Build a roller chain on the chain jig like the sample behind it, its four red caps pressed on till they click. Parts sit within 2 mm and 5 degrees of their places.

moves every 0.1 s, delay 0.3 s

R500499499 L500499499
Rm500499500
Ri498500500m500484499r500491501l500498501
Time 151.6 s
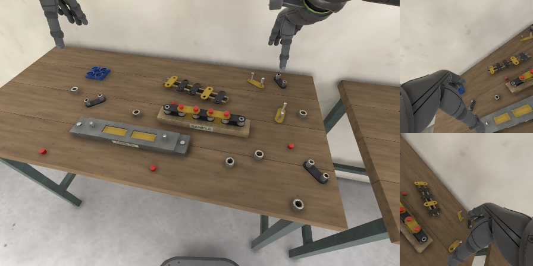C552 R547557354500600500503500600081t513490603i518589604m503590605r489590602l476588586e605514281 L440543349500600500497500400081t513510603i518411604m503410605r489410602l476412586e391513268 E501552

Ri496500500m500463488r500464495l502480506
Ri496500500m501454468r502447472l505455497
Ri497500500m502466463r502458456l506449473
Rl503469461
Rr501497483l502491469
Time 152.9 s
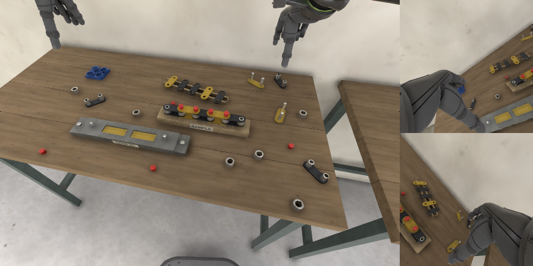C552 R551556356500600500503500600054t513494604i513584605m505537563r492534556l482533550e606515281 L436543348500600500497500400081t513510603i518411604m503410605r489410602l476412586e389514266 E501552

R533508518501507500500i500504499m500500501r500500501e502506502 L453504487e483524480
R527517515501507499500m500500501r500500501l500500501 L458511489e485525482
R522528512500508499500 L465519490e487527485
R518540510500509500500 L470527492e488531488
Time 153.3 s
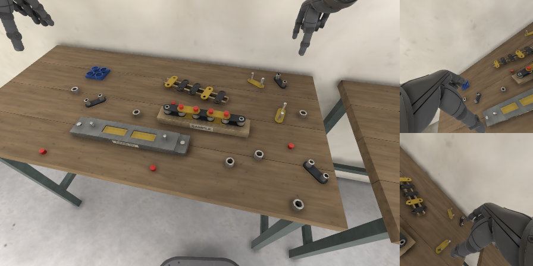C552 R564556365500600500511500599047t513499605i512580606m506536562r492534555l482532550e608518281 L420542344500600500497500400081t513510603i518411604m503410605r489410602l476412586e382523259 E501552

R515552509500510500500 L476529493
R514562507501511500500 L482525495
R513570506501513500500e499524514 L489516496
R512574505501514500500e495525517
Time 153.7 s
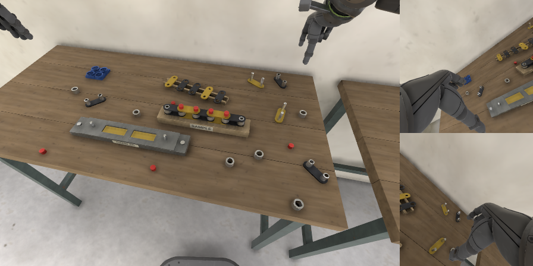C552 R571568369500600499521501598050t513497605i513582605m505537563r492534556l482533550e609521283 L409550341500600500497500400081t513510603i518411604m503410605r489410602l476412586e378533254 E501552

R511574505500513500500e493529519 L499502498
R509572504500512500500e494536518
R508561503501509500500
R506547502501506500500
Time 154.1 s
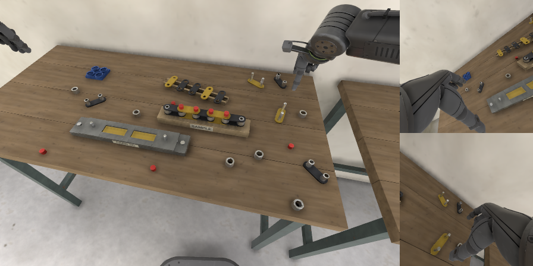C552 R575593371500600500536500593050t513497605i513582605m505537563r492534556l482533550e608530288 L406555341500600500497500400081t513510603i518411604m503410605r489410602l476412586e376537253 E501552

R504531501
R502518500
R501509499
hold
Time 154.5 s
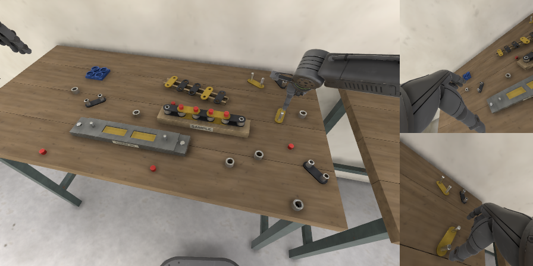C552 R577612373500600500544500590050t513497605i513582605m505537563r492534556l482533550e607540292 L406555340500600500497500400081t513510603i518411604m503410605r489410602l476412586e376537252 E501552

hold
hold
hold
hold
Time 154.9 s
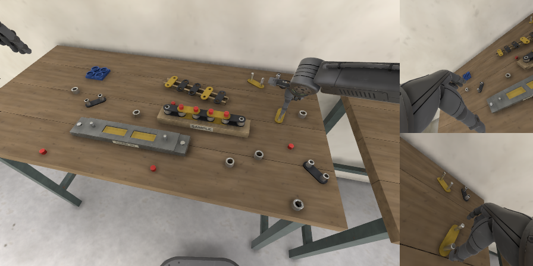C552 R577614373500600500544500590050t513497605i513582605m505537563r492534556l482533550e607542292 L406555341500600500497500400081t513510603i518411604m503410605r489410602l476412586e376537252 E501552

R501499498 L501499498
hold
R501499498 L501498498
hold
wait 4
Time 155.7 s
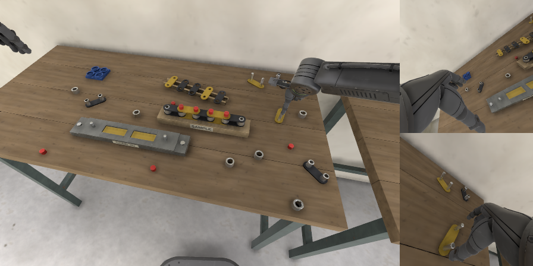C552 R577614372500600500544500590050t513497605i513582605m505537563r492534556l482533550e607542292 L406555340500600500497500400081t513510603i518411604m503410605r489410602l476412586e376537252 E501552

hold
R501508499
R501516499
R500520499
R500517499
R500510499
R501505498
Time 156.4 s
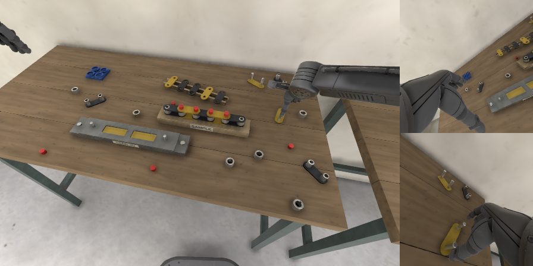C552 R577618372500600500544500590050t513497605i513582605m505537563r492534556l482533550e606544293 L406555340500600500497500400081t513510603i518411604m503410605r489410602l476412586e376537252 E501552

hold
hold
hold
Rt500502500i500496500
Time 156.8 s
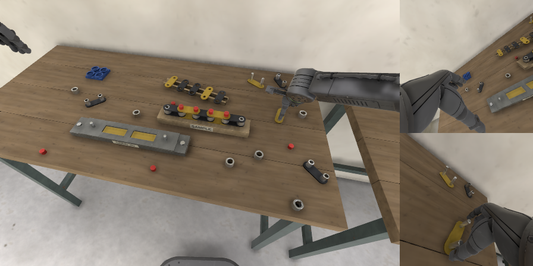C552 R577621372500600500544500590050t513497605i513582605m505537563r492534556l482533550e606545293 L406555340500600500497500400081t513510603i518411604m503410605r489410602l476412586e376537252 E501552

Rt500505500i500494500
R500499499i500494500
Rt500504500i500494500
Rt500504500i500494500
Rt500504500i500494500
Rt499500500i500498500
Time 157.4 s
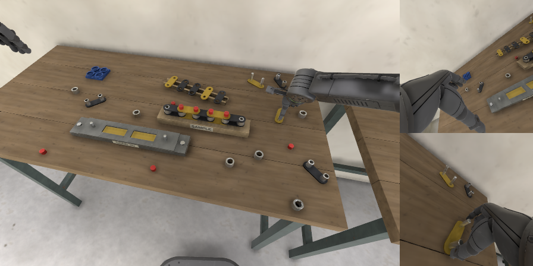C552 R577621372500600500544500590043t513501605i513576605m505537563r492534556l482533550e606545293 L406555340500600500497500400081t513510603i518411604m503410605r489410602l476412586e376537252 E501552

Rt500505500i500494500m500500499r500500499l500500499
Rt500510500i500489500m500500497r500500497l500500498
Rt501511500l501500498
R500498499t501512500i501488500m500500497l501500498
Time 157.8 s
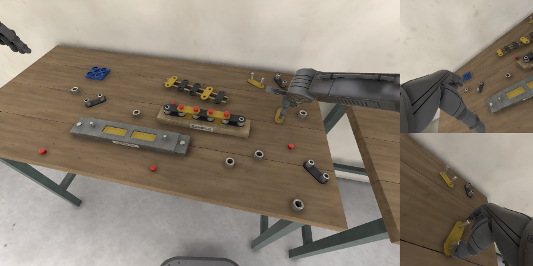C552 R577621372500600500544500590040t512502605i513573605m505537562r492534555l482533550e606545293 L406555340500600500497500400081t513510603i518411604m503410605r489410602l476412586e376537252 E501552

R498492499m500500497r500500498l501500498
R494483498r500500498
R484470495500496500500m500500497r500500498l500500498e499484499
R474460493500492501500e499477497
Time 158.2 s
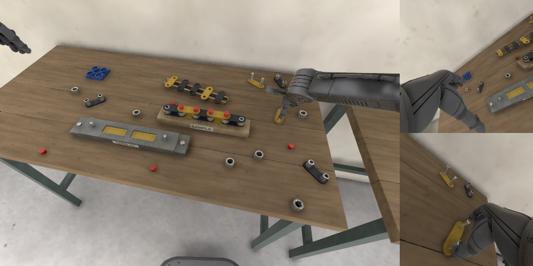C552 R577621372500600500544500590038t513504605i512572605m505537559r492534553l483533548e606545293 L406555340500600500497500400081t513510603i518411604m503410605r489410602l476412586e376537252 E501552

R468457492500486501500m500500497r500500498l500500498
R466461491500482502500
R463467491500480502500m500500498r500500498l500501498
R459473490501478502500
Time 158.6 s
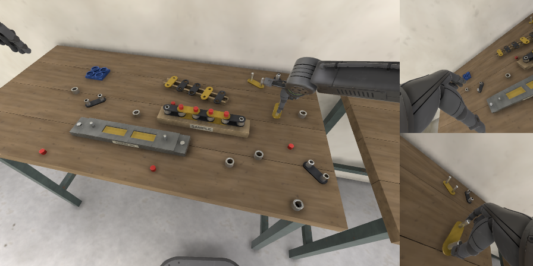C552 R570609371499600500537500593038t513504605i513572606m505537555r492534550l482533545e606538292 L406554340500600500497500400081t513510603i518411604m503410605r489410602l476412586e376537252 E501552

R453479489501476503500
R446484487500474503500t500511500m500501499r500501499l500501499e489491507
R439489486500472503500e484492511
R433493485499469503500
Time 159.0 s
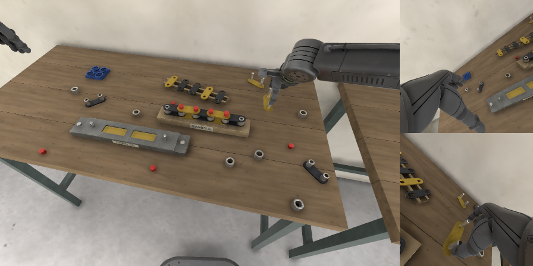C552 R556599368497600501512500599038t513504605i513572606m505537553r492533548l482534544e606534292 L406554340500600500497500400081t513510603i518411604m503410605r489410602l476412586e376537252 E501552

R427497483499467504500
R423498483499465504500r499501499
R421499482499464504500e465505523
R420499482498463504500e458508525
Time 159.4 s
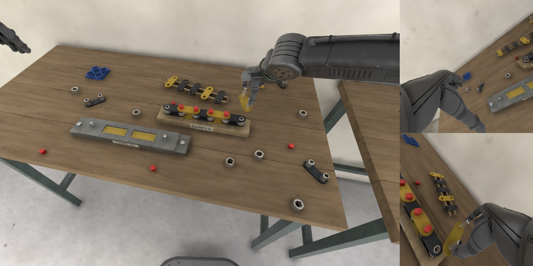C552 R537597364495600499482500598039t513503605i513572606m505538553r492534548l482535543e602532295 L406554340500600500497500400081t513510603i518411604m503410605r489410602l476412586e376537253 E501552

R419500482498463504500e455512524
R419500482498463504500e451522524
R420503483498464504500e447529522
R423505483497465504500e442533519
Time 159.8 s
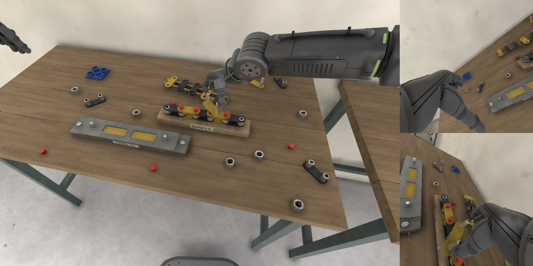C552 R509597358493600494442501582039t513503605i513572606m505538553r491535547l482535543e590534302 L406555340500600500497500400081t513510603i518411604m503410605r489410602l476412586e376537252 E501552

R431510484497468503500e439533515
R438514486497472502500
R447521487498477502500
R453526488498482502500
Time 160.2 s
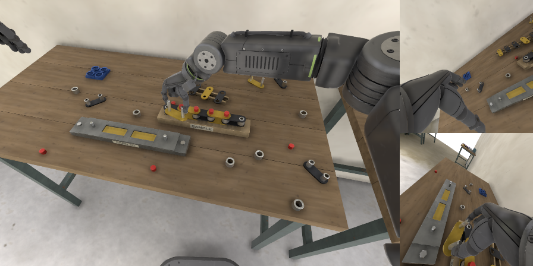C552 R479598351494599487411501546039t513503605i513572606m505538553r491535547l482535543e567544311 L406554340500600500497500400081t513510603i518411604m503410605r489410602l476412586e377537252 E501552

R463527490499488501500
R471524492500493501500e465528494
R483518495
R492512497
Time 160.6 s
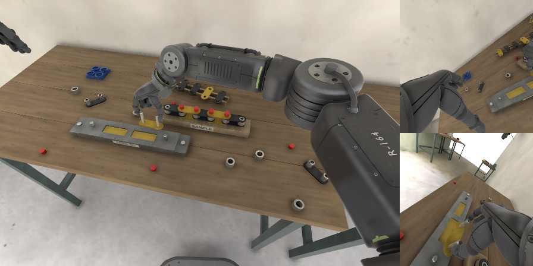C552 R462606348496598483403501524039t513503605i513572606m505538553r491535547l482535543e549555311 L406555340500600500497500400081t513510603i518411604m503410605r489410602l476412586e377537252 E501552

R498506499
hold
hold
hold
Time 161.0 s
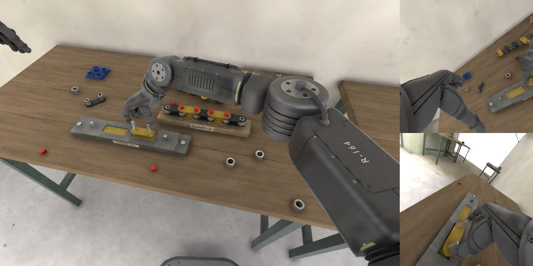C552 R458611347496598483402500521039t513503605i513572606m505538553r491535547l482535543e544560310 L406554340500600500497500400081t513510603i518411604m503410605r489410602l476412586e377537252 E501552

hold
hold
hold
hold
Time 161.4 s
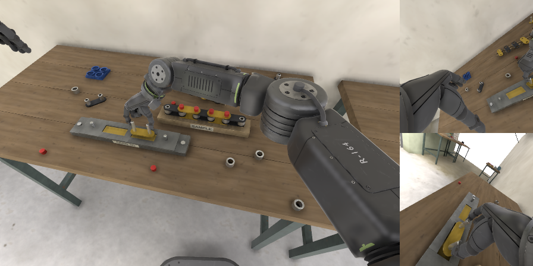C552 R457612347496598483402500521039t513503605i513572606m505538553r491535547l482535543e544561310 L406554340500600500497500400081t513510603i518411604m503410605r489410602l476412586e377537252 E501552

R502503498499500500500
R502507497
R502509497
R501507498
R501503500
R501501501
R502500500
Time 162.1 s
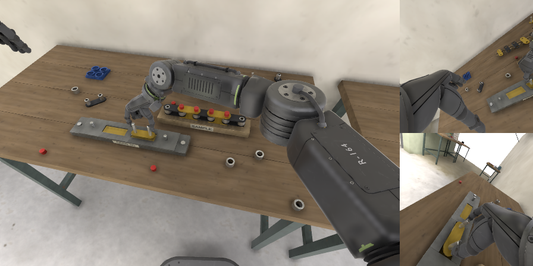C552 R458614346496598482402500521039t513503605i513572606m505538553r491535547l482535543e544562310 L406554340500600500497500400081t513510603i518411604m503410605r489410602l476412586e377537252 E501552

R502501499502500499500
R502501498505500499500
R501501496508500498500
R500500494509500498500e506499501
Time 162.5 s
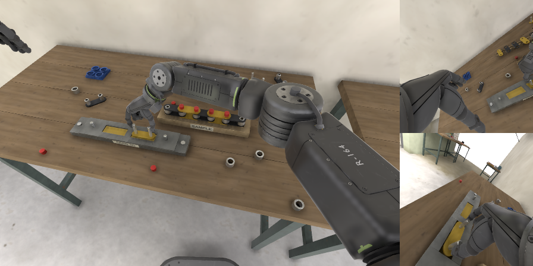C552 R458615347496598482402500521039t513503605i513572606m505538553r491535547l482535543e543563310 L406554340500600500497500400081t513510603i518411604m503410605r489410602l476412586e377537252 E501552

R500500494508500498500
R500500496506500499500
hold
R501499498501500500500
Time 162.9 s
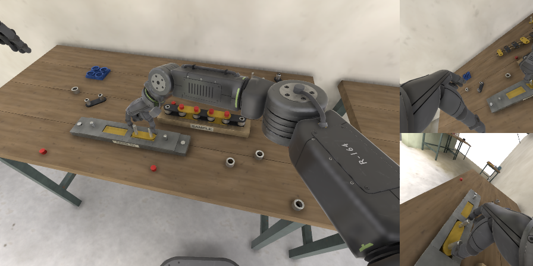C552 R458616346499600491402501521039t513504605i513572606m505538553r491535547l482535543e546562310 L406554340500600500497500400081t513510603i518411604m503410605r489410602l476412586e377537253 E501552

hold
hold
R501500499t500509500i500491499r500501500
Rt500503500i500497500
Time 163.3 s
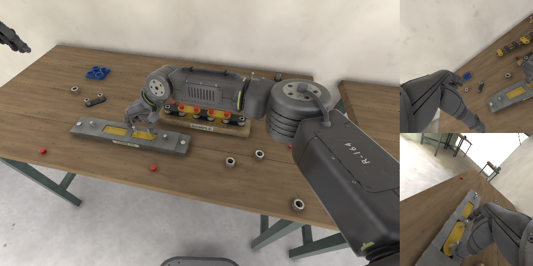C552 R457616346499600494402500521039t513503605i513572606m505538553r491535547l482535543e546561311 L406554340500600500497500400081t513510603i518411604m503410605r489410602l476412586e377537253 E501552

Rt500499500i500501500r500499500
R501499499t500499500i500501500r500499500
R501498499t500498500i500502500
R501496498t500498500i500502500
R501491498t500496500i500506500m500500501r500500501l500500501
R501484498t500498500m500499505l501498502
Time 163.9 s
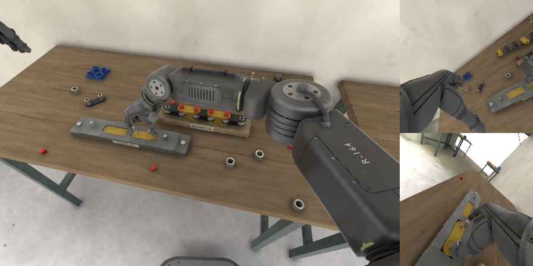C552 R457616346499600494402500522042t513501604i513574605m505538553r491535547l482535543e546562310 L406554340500600500497500400081t513510603i518411604m503410605r489410602l476412586e377537253 E501552

R501472499502500500500t500499500i500504500m500498506r500499505l500498504
R501464498504500499500m500499506r500499503l500499503
R501464498505500499500m500500505r500500502
R501471498504500499500r500501503l501500501
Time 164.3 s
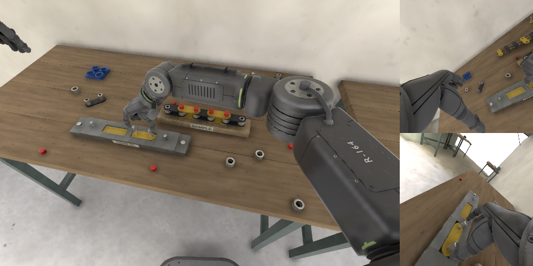C552 R457611346499600495402500522047t513498604i513580605m505536557r491534549l482533545e547559311 L406554340500600500497500400081t513510603i518411604m503410605r489410602l476412586e377537252 E501552

R501483499l501500501
R501492499501500500500l500500501
Rm500500501r500500502l500500501
Rl500500501
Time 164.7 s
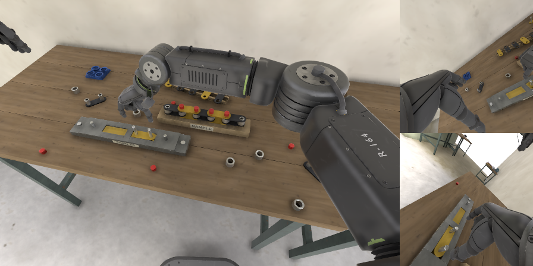C552 R457601346500600500402500522048t513498604i512580605m505536562r492534553l482533547e548553312 L406554340500600500497500400081t513510603i518411604m503410605r489410602l476412586e377537253 E501552

Rl500500501
Rr500499501l500500501
Rl501500501 B505504504
Rl501500501 B515510510
B526517518
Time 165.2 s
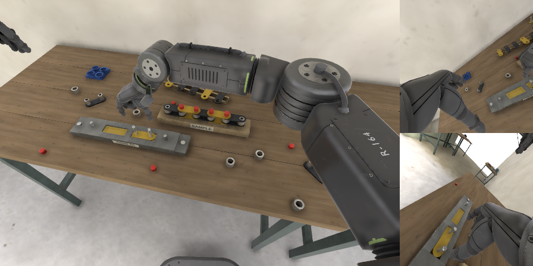C552 R457601346500600500402500522048t513498604i512580605m505536563r492534555l482533549e548552312 L406554340500600500497500400081t513510603i518411604m503410605r489410602l476412586e377537253 E501552

B535524525
B543530530
B548534534
B551536536
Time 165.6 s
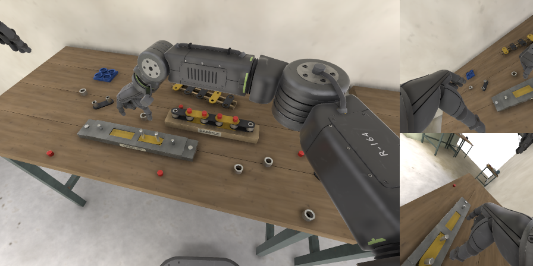C552 R457600346500600500402500522048t513498604i512580605m505536563r492534556l482533550e547553312 L406554341500600500497500400081t513510603i518411604m503410605r489410602l476412586e376537254 E501552

B552537537
B551536536
B547533534
B541529530
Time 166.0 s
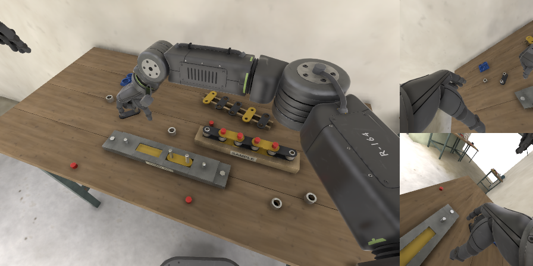C552 R457601346500600500402500522048t513498604i512580605m505536563r492534556l482533550e548553311 L406554340500600500497500400081t513510603i518411604m503410605r489410602l476412586e377537252 E501552

B534523524
B525517517
B515510510
hold
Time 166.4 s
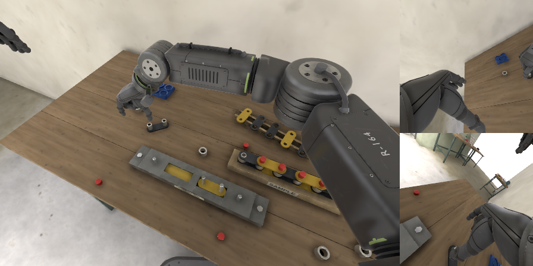C552 R458601345500600500402500522048t513498604i512580605m505536563r492534556l482533550e549552311 L406555340500600500497500400081t513510603i518411604m503410605r489410602l476412586e378537251 E502552

hold
hold
L501500499
hold
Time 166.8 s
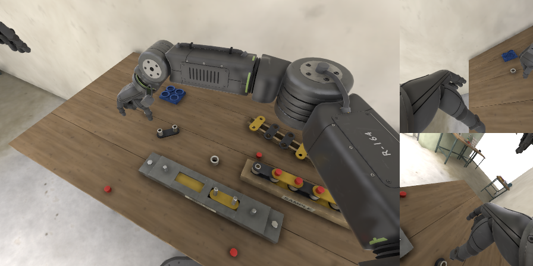C552 R458600345500600500402500522048t513498604i512580605m505536563r492534556l482533550e549552311 L406554340500600500497500400081t513510603i518411604m503410605r489410602l476412586e377537252 E502552

hold
hold
hold
R512497498t500498500i500502500
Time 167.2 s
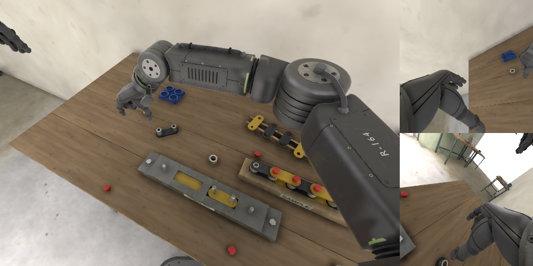C552 R457601346500600500402500522048t513498604i512580605m505536563r492534556l482533550e548553311 L406555340500600500497500400081t513510603i518411604m503410605r489410602l476412586e377537252 E501552

R523496498
R543494498500502500500
R560492497500504500500
R574492496500507500500e570492494
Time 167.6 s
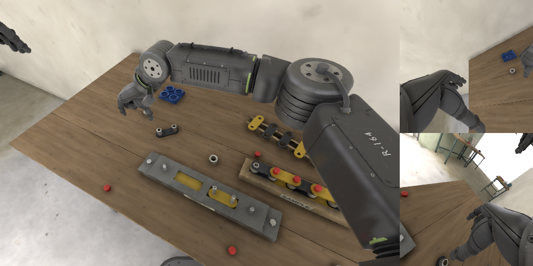C552 R460600346500600500402500522050t513497604i512582605m505536563r492534556l482533550e552552312 L406554340500600500497500400081t513510603i518411604m503410605r489410602l476412586e377537253 E501552

R581493495500509500500e573490487
R584496495499511500500e574493480
R585498495499512500500e572494473
R585499496499512500500
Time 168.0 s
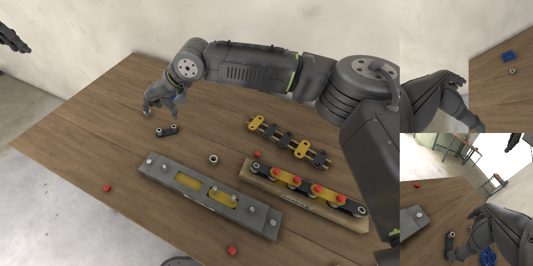C552 R482598345500600501404499528051t513496604i512582605m505536563r492534556l482533550e574550310 L406554340500600500497500400081t513510603i518411604m503410605r489410602l476412586e377537252 E501552

R585499496499512499500
R585499496499512499500
R585499495499512499500e554501455
R585500495499512500500e550501451
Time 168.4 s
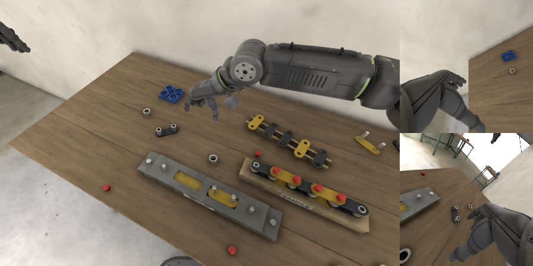C552 R511597344499600501409499542051t513496604i512582605m505536563r492534556l482533550e598548299 L406554340500600500497500400081t513510603i518411604m503410605r489410602l476412586e377537253 E501552

R585500495500512500500e544501449
R585500496500512500500e539501447
R585500496500512499500
R585500496499512499500
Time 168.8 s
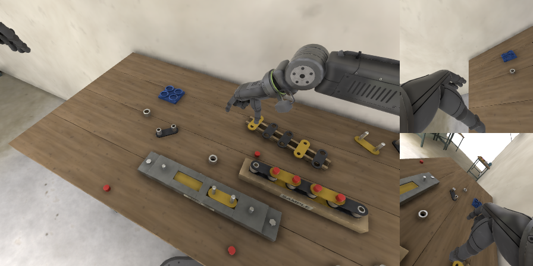C552 R536597343499600500415499553051t513496604i512582605m505536563r492534556l482533550e613549287 L406554340500600500497500400081t513510603i518411604m503410605r489410602l476412586e376537253 E501552

R585500496499512499500
R585500496499512500500
R585500496500512500500
R585500496500512499500
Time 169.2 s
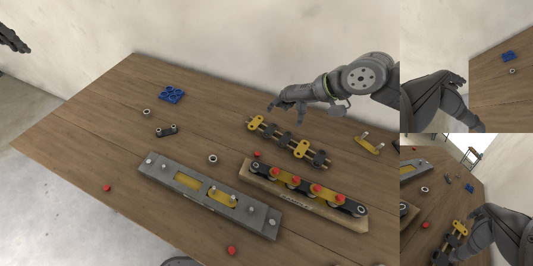C552 R565598342500600500423499564051t513496604i512582605m505536563r492534556l482533550e625550269 L406554340500600500497500400081t513510603i518411604m503410605r489410602l476412586e376537253 E501552

R584500496500512499500
R581503496500512499500
R576506496500512500500
R569511496500510499500
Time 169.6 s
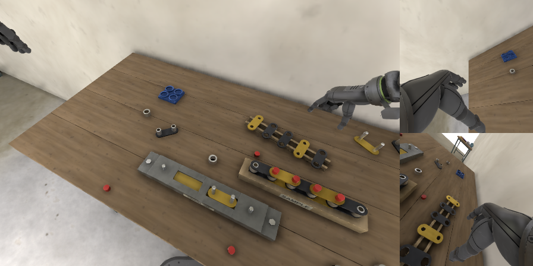C552 R597598341499600500435499576051t513496604i512582605m505536563r492534556l482533550e631551253 L406554340500600500497500400081t513510603i518411604m503410605r489410602l476412586e376537253 E501552

R562515497500509499500
R555522497500507499500
R549527498500505499500
R539529498500504499500
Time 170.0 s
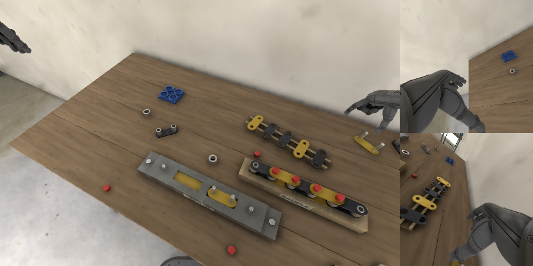C552 R622601340499600500444500583051t513496604i512582605m505536563r492534556l482533550e632552248 L406554340500600500497500400081t513510603i518411604m503410605r489410602l476412586e376537253 E501552

R530527498e499503510
R518520499
R510512499
R503506499
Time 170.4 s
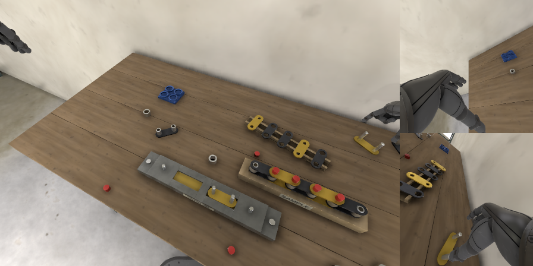C552 R637611339499600500449500586051t513496604i512582605m505536563r492534556l482533550e631553251 L406554340500600500497500400081t513510603i518411604m503410605r489410602l476412586e376537253 E501552

hold
hold
hold
hold
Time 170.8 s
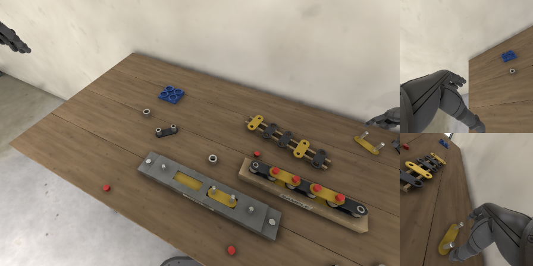C552 R639614339500600500449500586051t513496604i512582605m505536563r492534556l482533550e631554252 L406554340500600500497500400081t513510603i518411604m503410605r489410602l476412586e376537253 E501552

hold
R499499499
hold
R499500499
hold
hold
R499499499
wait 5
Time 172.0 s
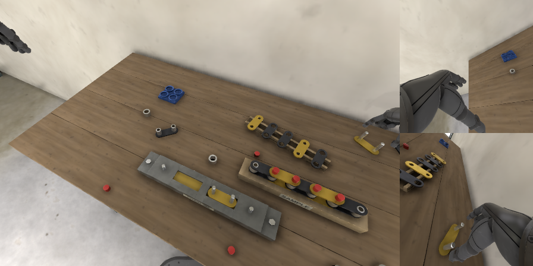C552 R639614339500600500449500586051t513496604i512582605m505536563r492534556l482533550e631554252 L406554340500600500497500400081t513510603i518411604m503410605r489410602l476412586e376537253 E501552

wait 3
R500508499
R499516499
R499520499
R499517499
R500510499
hold
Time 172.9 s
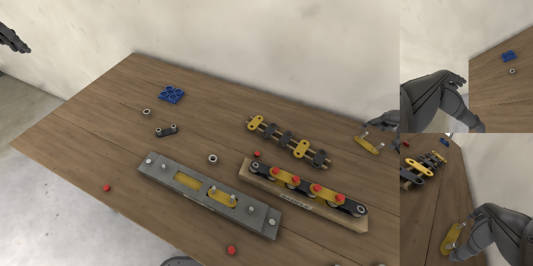C552 R639618339500600500449500586051t513496604i512582605m505536563r492534556l482533550e630555253 L406554340500600500497500400081t513510603i518411604m503410605r489410602l476412586e376537253 E501552

hold
hold
Rt500503500i500497500
Rt500505500i500495500
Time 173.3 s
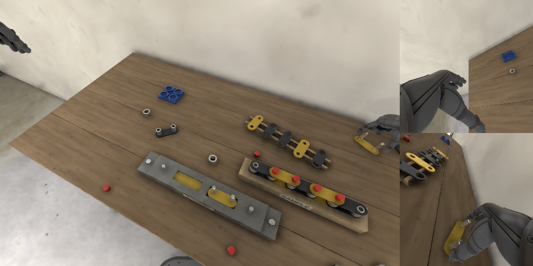C552 R639621339500600500449500586051t513496604i512582605m505536563r492534556l482533550e630555254 L406554340500600500497500400081t513510603i518411604m503410605r489410602l476412586e376537253 E501552

Rt500505500
Rt500505500i500496500
Rt500505500i500495500
Rt500505500
Rt500499500i501500500
Rt500504500i500496500m500500499r500500499
Rt500509500i500491500m500500498r500500498l500500498
Rt500511500i500489500m500500497r500500497
R499498499t501512500i501488500m500500497
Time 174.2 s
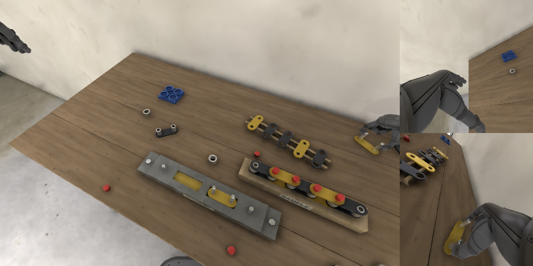C552 R639621339500600500449500586040t513503604i513575605m505536563r492534556l482533550e630555254 L406554340500600500497500400081t513510603i518411604m503410605r489410602l476412586e376537253 E501552

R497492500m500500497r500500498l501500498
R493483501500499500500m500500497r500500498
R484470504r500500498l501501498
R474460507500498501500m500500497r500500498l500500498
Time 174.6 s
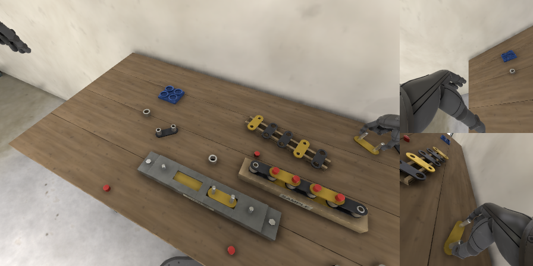C552 R639621339500600500449500586038t513505605i513573605m505536559r492533553l482533548e630555254 L406554340500600500497500400081t513510603i518411604m503410605r489410602l476412586e376537253 E501552

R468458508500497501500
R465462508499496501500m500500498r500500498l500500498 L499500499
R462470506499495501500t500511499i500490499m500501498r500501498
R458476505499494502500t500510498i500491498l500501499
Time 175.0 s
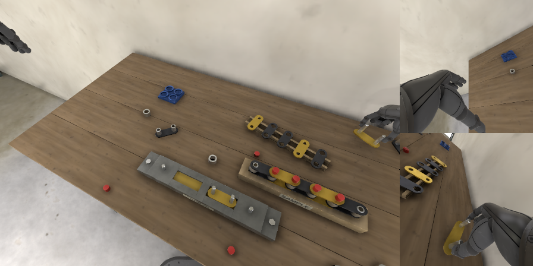C552 R631609342500600500447500585028t513511605i513566605m505536555r492533550l482533545e631553252 L406554340500600500497500400081t513510603i518411604m503410605r489410602l476412586e376537253 E501552

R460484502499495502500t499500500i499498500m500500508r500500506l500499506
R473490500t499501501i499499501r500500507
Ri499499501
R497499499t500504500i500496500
